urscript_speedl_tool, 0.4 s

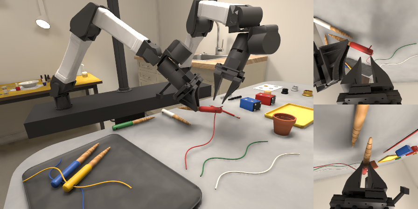R 126 242 604, 68 70 -22, 59 -33 73, 15. L 193 197 554, -45 87 -21, 82 31 -48, 26. Camera 312, -2 34 94, 100 6 0

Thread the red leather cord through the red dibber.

speedl(in_tool([0.000, 0.000, 0.000, 0.00, 0.00, 0.00]), a=5) # right
rq_move(221) # right
speedl(in_tool([0.019, 0.006, -0.013, 0.13, 0.03, 0.16]), a=5) # left
rq_move(166) # left
